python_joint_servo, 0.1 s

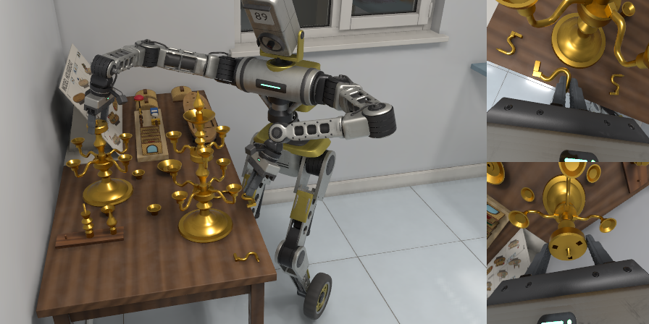R joints 114 48 -105 69 -91 99 -89, 536 -405 1045, 7 -25 -97, 96 28 0, 67. L joints 100 47 -112 128 -118 55 56, 417 94 891, 41 -30 -86, -59 -81 0, 9. Torso joints 363. Base. Camera 1546 768 1743, -74 -45 -50, -52 85 -1
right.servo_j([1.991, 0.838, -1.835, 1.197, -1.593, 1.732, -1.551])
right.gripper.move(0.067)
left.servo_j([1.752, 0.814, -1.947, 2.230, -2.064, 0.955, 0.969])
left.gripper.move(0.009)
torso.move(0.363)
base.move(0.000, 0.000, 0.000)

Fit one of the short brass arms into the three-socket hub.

right.servo_j([1.987, 0.840, -1.835, 1.200, -1.594, 1.727, -1.553])
right.gripper.move(0.086)
left.gripper.move(0.000)
